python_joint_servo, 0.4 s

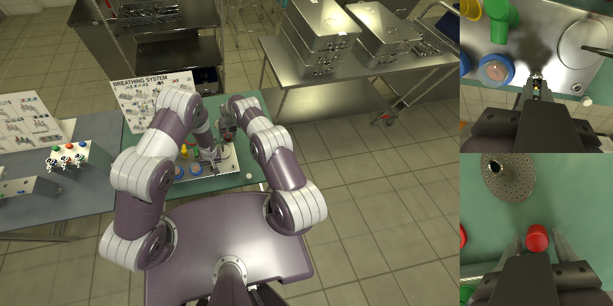R joints -9 79 12 50 0 38 8, 566 -112 28, 1 0 -100, 0 -100 0, 64. L joints -31 49 22 101 -1 8 32, 368 5 91, 1 0 -100, 0 -100 0, 16. Torso joints 852. Base. Camera 7 -13 889, 46 -9 -88, -20 -98 0
right.servo_j([-0.151, 1.388, 0.216, 0.872, 0.004, 0.655, 0.148])
right.gripper.move(0.064)
left.servo_j([-0.542, 0.856, 0.383, 1.758, -0.014, 0.134, 0.554])
left.gripper.move(0.016)
torso.move(0.852)
base.move(0.000, 0.000, 0.000)

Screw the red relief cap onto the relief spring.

right.gripper.move(0.033)
left.servo_j([-0.542, 0.841, 0.381, 1.767, -0.011, 0.143, 0.551])
left.gripper.move(0.056)
